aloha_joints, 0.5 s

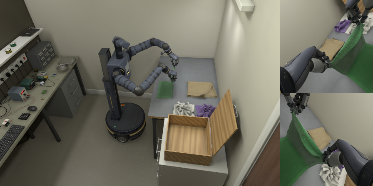R joints 94 40 -72 97 72 -76 32, 607 -131 237, 8 0 -100, 91 41 7, 1, tips 15 37 125, 22 52 126, 8 55 127, -13 47 121, -27 49 110. L joints 101 36 -80 95 75 -73 36, 607 97 249, 8 0 -100, -91 41 -7, 0, tips 15 -42 124, 23 -56 126, 3 -52 127, -13 -47 122, -28 -49 110. Torso joints 590. Base. Camera 672 -1756 1517, -18 72 -67, 98 19 -7
[1.770, 0.632, -1.395, 1.657, 1.314, -1.281, 0.635, 0.00, 0.015, -0.042, 0.124, 0.023, -0.056, 0.126, 0.003, -0.052, 0.127, -0.013, -0.047, 0.122, -0.028, -0.049, 0.110, 1.639, 0.704, -1.251, 1.693, 1.261, -1.331, 0.555, 0.01, 0.015, 0.037, 0.125, 0.022, 0.052, 0.126, 0.008, 0.055, 0.127, -0.013, 0.047, 0.121, -0.027, 0.049, 0.110, 0.590, 0.000, 0.000, 0.000]

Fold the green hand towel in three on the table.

[1.686, 0.555, -1.422, 1.455, 1.312, -1.197, 0.516, 0.00, 0.021, -0.080, 0.103, 0.019, -0.035, 0.116, 0.005, -0.038, 0.119, -0.013, -0.048, 0.122, -0.028, -0.049, 0.110, 1.587, 0.621, -1.307, 1.483, 1.264, -1.238, 0.442, 0.00, 0.021, 0.078, 0.103, 0.018, 0.026, 0.114, 0.005, 0.041, 0.120, -0.013, 0.047, 0.121, -0.027, 0.049, 0.110, 0.590, 0.000, 0.000, 0.000]
